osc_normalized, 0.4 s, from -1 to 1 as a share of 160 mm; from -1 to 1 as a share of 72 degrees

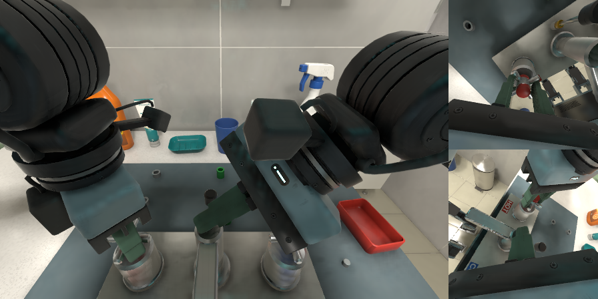R 348 19 172, 1 71 -70, 71 50 51, 0. L 348 124 132, 0 0 -100, -70 -71 0, 31. Base. Camera 221 0 360, 82 0 -58, 0 -100 0

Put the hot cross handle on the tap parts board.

[0.001, 0.009, -0.024, 0.002, -0.001, 0.000, 1.00, 0.003, 0.003, 0.110, 0.000, 0.000, 0.000, 0.60, 0.000, 0.000, 0.000]
